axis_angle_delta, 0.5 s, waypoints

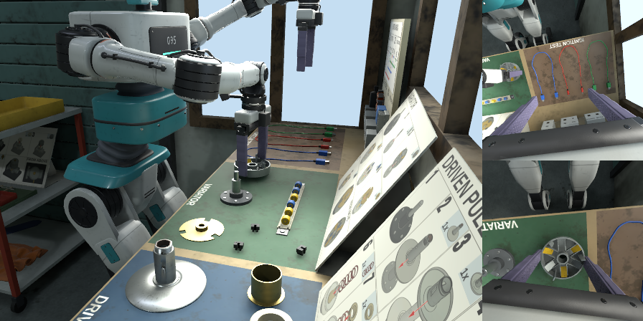R 375 22 826, 0 0 -100, 19 98 0, 104. L 460 300 1081, 0 0 -100, 0 100 0, 128. Base. Camera 680 -951 1217, -31 89 -35, 94 33 0

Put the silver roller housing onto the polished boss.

right position: -0.1 -0.2 1.4; rotation: -0.66 -0.09 0.74 0.7; gripper: 9.3
left position: 0.0 0.0 0.0
base: 0.0 0.0 0.0
